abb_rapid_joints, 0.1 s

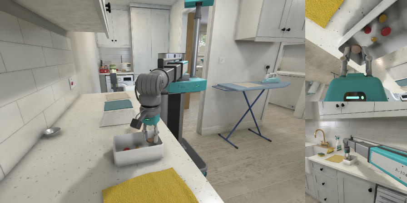R joints 33 166 149 0 -90 3, 715 -435 981, 0 0 -100, -60 -80 0, 27. Torso joints 676. Camera 1131 -535 1260, -92 24 -31, 26 97 -1
MoveAbsJ [33.2,166.3,148.9,-0.2,-90.1,3.4], vmax, fine, tool0;
g_MoveTo 26.8;
Set_torso [676.3];

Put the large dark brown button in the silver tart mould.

g_MoveTo 23.8;
Set_torso [691.3];
